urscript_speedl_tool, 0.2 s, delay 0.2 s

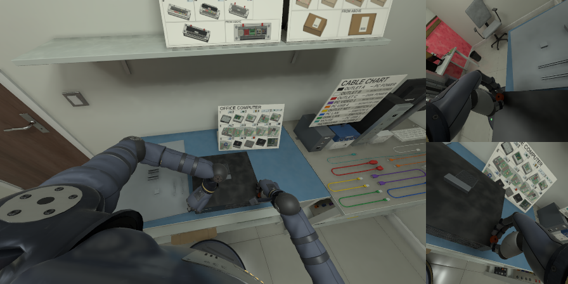R 226 678 250, 0 100 0, 2 0 100, 14, tips 12 32 123, 24 61 124, 6 60 124, -10 43 56, -22 42 51. L -73 679 207, 0 100 0, 80 0 61, 14, tips 14 -32 124, 24 -61 125, 6 -60 125, -10 -43 56, -22 -42 51. Base. Camera 788, 0 76 65, 100 0 0

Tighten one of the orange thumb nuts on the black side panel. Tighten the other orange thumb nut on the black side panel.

speedl(in_tool([-0.001, -0.002, 0.003, 0.03, -0.01, -2.04]), a=5) # right
rq_move(207) # right
set_thumb([0.000, 0.000, 0.000]) # right
set_index([0.000, 0.000, 0.000]) # right
set_middle([0.000, 0.000, 0.000]) # right
set_ring([0.000, 0.000, 0.000]) # right
set_little([0.000, 0.000, 0.000]) # right
speedl(in_tool([0.000, 0.000, 0.000, -0.02, -0.01, -2.04]), a=5) # left
rq_move(197) # left
set_thumb([0.000, 0.000, 0.000]) # left
set_index([0.000, -0.005, 0.000]) # left
set_middle([0.000, -0.005, 0.001]) # left
set_ring([0.000, 0.000, 0.000]) # left
set_little([0.000, 0.000, 0.000]) # left
set_base([0.000, 0.000, 0.00])
